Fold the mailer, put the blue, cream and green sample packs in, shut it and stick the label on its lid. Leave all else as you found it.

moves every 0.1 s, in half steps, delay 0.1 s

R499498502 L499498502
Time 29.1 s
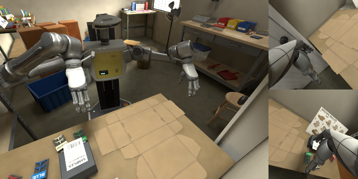C539 R447604355500600500533500406104t509490633i525612635m507613635r489613631e359589375 L578622404500600500466500594104t509510633i525388635m506387635r489387631e600620496

R499496502 L499496502
R499490502e501494498 L499490502e501492496
R496482502e500484500 L497480501e499484497
R496472502e500476500 L496470502e499476497
R498464503e501470498 L498464503e501470496
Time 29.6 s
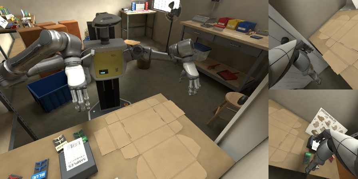C539 R447600355500600500534500406104t509490633i525612635m507613635r489613631e359585375 L578618404500600500466500594104t509510633i525388635m506387635r489387631e600617496

R499458502e504464498 L499458502e499464494
R499452502e503458499 L499450502e500456493
R497456501e503462499 L497454501e501460496
R497458501e503464499 L496458502e499462494
R499462502e501464498 L497462501e499466497
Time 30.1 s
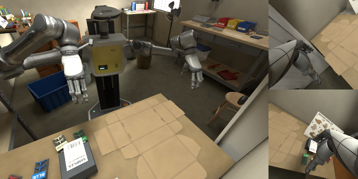C539 R447589355500600500534500406104t509490633i525612635m507613635r489613631e359574375 L578606404500600500466500594104t509510633i525388635m506387635r489387631e600605496

R499458502e501462498 L499458502e499462497
R499456502e501460498 L498456503e499460497
R496456502e501460498 L498454503e499460497
R496456502e500460500 L497456501e501458496
R497462501e501464498 L497462501e501464496
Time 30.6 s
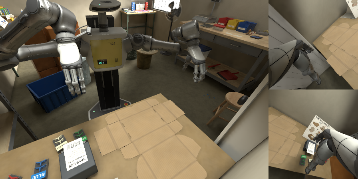C539 R447577355500600500534500406104t509490633i525612635m507613635r489613631e359563375 L578595404500600500466500594104t509510633i525388635m506387635r489387631e600594496

R499462502e501464498 L499460502e501464496
R499460502e501464498 L499458502e499462497
R498456503e501462498 L498456503e501462496
R498458503e501462498 L496458502e499462494
R497458501e501460498 L497456501e501460496
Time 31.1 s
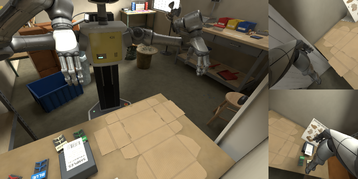C539 R447566355500600500534500406104t509490633i525612635m507613635r489613631e359552375 L578584404500600500466500594104t509510633i525388635m506387635r489387631e600583496

R497456501e501460498 L499456502e501458496
R496454502e503460499 L499454502e501460496
R498462503e501464498 L498460503e501464496
R499460502e501462498 L496458502e501462496
R499456502e503460499 L497458501e501460496
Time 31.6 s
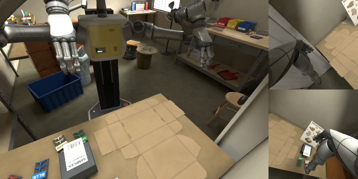C539 R447555355500600500534500406104t509490633i525612635m507613635r489613631e359540375 L578573404500600500466500594104t509510633i525388635m506387635r489387631e600572496

R496464502e501468498 L499464502e499466497
R496462502e501466498 L498460503e499464494
R499458502e501462498 L496458502e499462494
R499458502e503460499 L496458502e501462496
R496462502e501466498 L499460502e499464494
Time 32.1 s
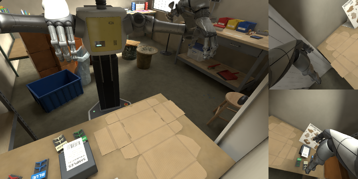C539 R447544355500600500534500406104t509490633i525612635m507613635r489613631e359529375 L578562404500600500466500594104t509510633i525388635m506387635r489387631e600561496

R496460502e501464498 L499458502e499462494
R499460502e501462498 L496460502e499462497
R499466502e501466498 L496468502e498468499
R496476502e498476499 L499476502e498476499
R496484502e500486500 L499484502e498486499
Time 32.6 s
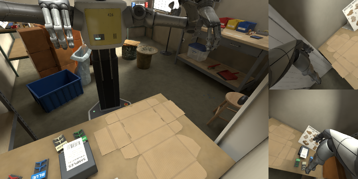C539 R447535355500600500534500406104t509490633i525612635m507613635r489613631e359520375 L578553404500600500466500594104t509510633i525388635m506387635r489387631e600551497

hold
hold
hold
hold
hold
B499503499
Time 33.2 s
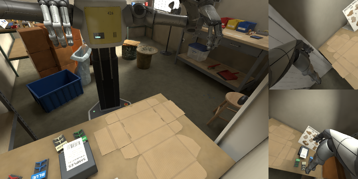C539 R447534355500600500534500406104t509490633i525612635m507613635r489613631e359519375 L578552404500600500466500594104t509510633i525388635m506387635r489387631e600551497

B496512496
B493525491
L506498509 B490537487
B487547484
B485554482
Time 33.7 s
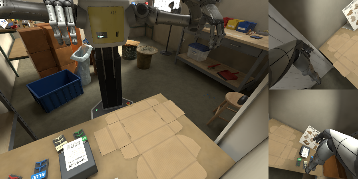C539 R452535362500600500531500405104t509490633i525612635m507613635r489613631e368519387 L585552407500600500469500595104t509510633i525388635m506387635r489387631e613551500

B484558480
B484558480
B485555481
R496500499 B486548483
B489539486
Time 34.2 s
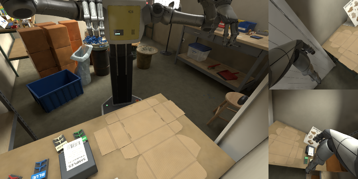C539 R470534380500600500524500403104t509490633i525612635m507613635r489613631e385519410 L605552415499600500476500597104t509510633i525388635m506387635r489387631e638551505

B492528490
B495516495
hold
hold
hold
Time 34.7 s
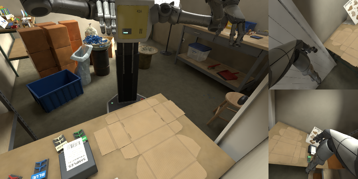C539 R475534385500600500521500402104t509490633i525612635m507613635r489613631e390519417 L611552417499600500479500598104t509510633i525388635m506387635r489387631e645551506

hold
hold
hold
hold
hold
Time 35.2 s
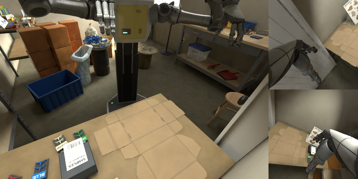C539 R475534386500600500521500402104t509490633i525612635m507613635r489613631e390519416 L611552418499600500479500598104t509510633i525388635m506387635r489387631e645551506

hold
hold
Lm500501500
Li497500500m499516499r500509501
Li494500500m498543486r499540495
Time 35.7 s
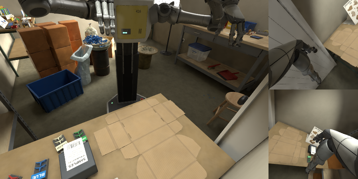C539 R475534385500600500521500402104t509490633i525612635m507613635r489613631e390519416 L611552417500600500479500598104t509510633i525388635m506388635r489387631e645551506

Li493500500m500558462r500566467
Li494500500m501546449r500556446
Lm502522461r502527451
Li499500500r501505474
Lm500501495r501500490
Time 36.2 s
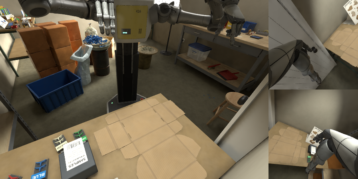C539 R475534385500600500521500402104t509490633i525612635m507613635r489613631e390519416 L611552417500600500479500598073t509510633i516388634m506453583r489457578e645551506

Lr500500495
hold
Ri499500500m500493500r500499500
Ri496500500m499472494r499479500
Ri493500500m499446474r499445485
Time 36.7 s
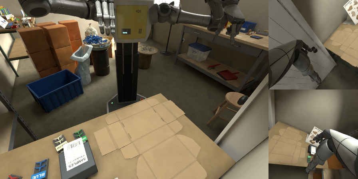C539 R475534385500600500521500402104t509490633i524612635m506608635r489612631e390519416 L611552417500600500479500598073t509510633i516388634m506453581r489457572e645551506

Ri493500499m500445451r500437458
Rm501466457r501456444
Rm501489473r502484457
hold
Rm500499495r501500494
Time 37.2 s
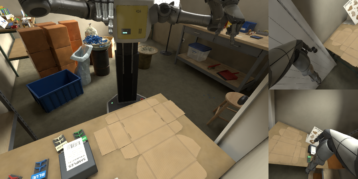C539 R475534385500600500521500402071t509490633i517608636m506548584r489543575e390519416 L611552417500600500479500598073t509510633i516388634m506453581r489457572e645551506

Rt501504501i500501500r500500498 L494504501t501496501i500502501
Rt501507501i500498500 L472534496497498498500t501493501i500505501
Rt502510501i500494500 L449568490492496497500t502490501i500508501
Rt502510500i500491500 L437582487492496497500t502490500i500509500
Rt502510500i500490500 L437584487492494497500t502491500i500510500
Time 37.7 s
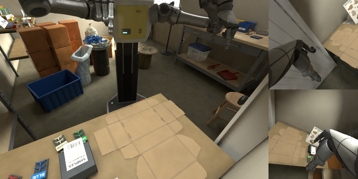C539 R475534385500600500521500402060t510499634i517603636m506547580r489543572e390519416 L604562416501600497477503597061t510501634i517395636m506453581r489457571e643559504

Rt502509497i500490496 L437584487492494497500t502491497i500510498
Rt502509494i499490493 L436584489492496497500t502490494i500510495
Rt502510491i499491491 L437584487492496497500t503490491i500510492
Rt503510490i500491491 L437584487492496497500t503490490i500510490
Rt501504495i500496495 L437584487492496497500t501496495i499504495
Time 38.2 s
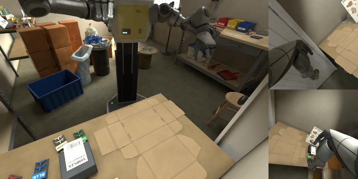C539 R475534385500600500521500402035t513515627i516586628m506547580r489543572e390519416 L587586411504599490472511595036t513485627i517413629m506453581r489457571e635578497

Rt501502497i501496497 L437584487492496497500t501498497i500504496
L438584488492496497500i500503499
Rt500501499 L439584487491494499500t500499499
Rt501502500 L439584487489494498500t500498500
Rt500503501i500495499m500500499r500500499 L437584487491496496500t500496501i501505498m500500499r500500499
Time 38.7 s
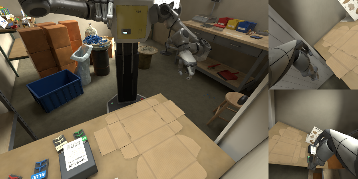C539 R475534385500600500521500402029t514519622i517581623m506547580r489543572e390519416 L570610407506598483468519593029t514481622i517419624m506453581r489457571e622598492

Rt500501500i499500500m500501500r500501500 L437584487492496497500t500499500i500500499r501500500
Rt500502500i500498500 L439584487492496497500t500499500i500499500r501500500e446552491
Rt500500499i500503501r500500501 L439586487492496497500r500500501e447546494
L444578487492496497500e447542497
Rm500499500 L466546494e466526497
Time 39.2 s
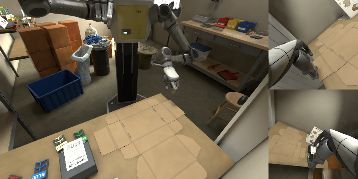C539 R475534385500600500521500402026t515521622i517579623m506548580r489544572e390519416 L553633403511597476465526590027t515479622i517420623m506453580r490457572e606612490

Rr500500499 L489516502497498501500e490510501
L501500503
hold
hold
hold
